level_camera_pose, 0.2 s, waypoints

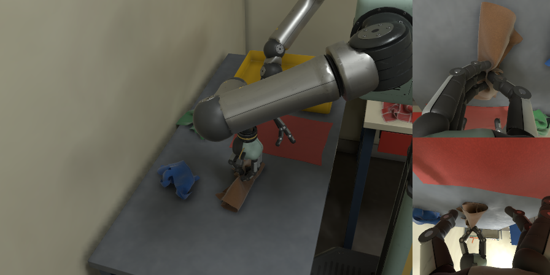R 128 939 1187, -18 81 -55, 98 10 -17, 90, tips 0 -55 145, 23 103 129, 0 53 147, -23 103 129. L 63 933 1013, -1 100 0, -91 -1 40, 0, tips 0 20 142, 23 8 143, 0 3 145, -23 8 142. Base. Camera 998, -4 61 79, 100 7 0
R532735547482581445598510483090t500500500i500500500m500500500r500500500 L516733503499600500409499540000t500500500i500500500m500500500r500500500 B500500500

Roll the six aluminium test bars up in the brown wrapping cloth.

R529738545478577440596504471090 Lt500493498m500506498
